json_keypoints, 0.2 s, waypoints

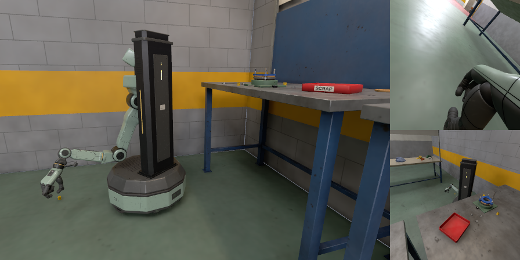R 218 564 203, -1 0 -100, -25 97 0, 17, tips 22 31 129, 23 81 130, 8 53 89, -13 48 79. Base. Camera -1172 1049 942, 55 -79 -26, -82 -57 1
{"arm": {"points": [218.8, 563.4, 323.1, 222.5, 545.8, 203.0, 213.1, 581.4, 203.1], "thumb": [22.2, 31.0, 129.1], "index": [23.1, 81.3, 130.3], "middle": [7.8, 52.6, 89.3], "ring": [-13.3, 48.4, 79.5]}, "base": [0.0, 0.0, 0.000]}

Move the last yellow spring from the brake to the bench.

{"arm": {"points": [259.4, 556.0, 313.1, 262.0, 537.9, 193.0, 257.2, 574.3, 193.1], "thumb": [22.3, 31.1, 129.1], "index": [23.1, 81.2, 130.4], "middle": [7.8, 52.6, 89.4], "ring": [-13.3, 48.4, 79.6]}, "base": [-0.3, 0.0, 0.000]}
